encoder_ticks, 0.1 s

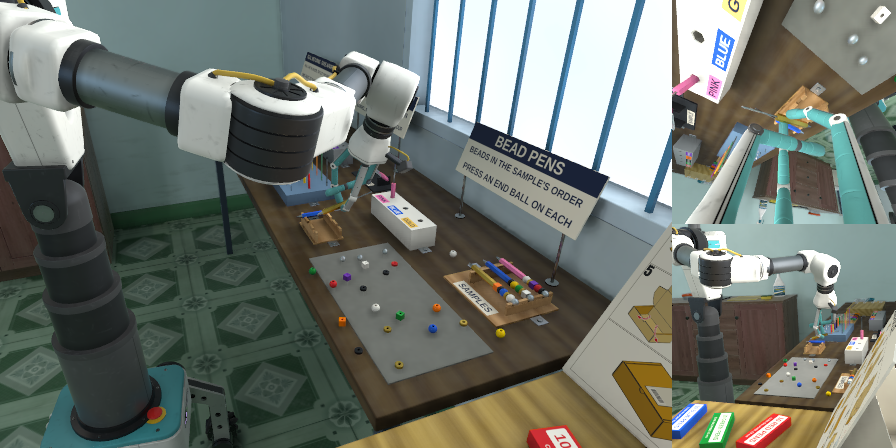R joints 76 29 -81 95 97 -77 -132, 555 26 71, -21 38 -90, -96 -27 11, 37, tips 0 53 154, 9 5 199, -11 5 199. Torso joints 346. Base. Camera 332 -883 506, 19 87 -46, 98 -22 0
2913,2380,1122,3124,3149,1173,544,37,0,53,154,9,5,199,-11,5,199,346,0,0,2048

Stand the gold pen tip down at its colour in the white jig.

2915,2431,1103,3233,3018,1239,625,23,0,53,155,2,5,197,-4,4,198,346,0,0,2048
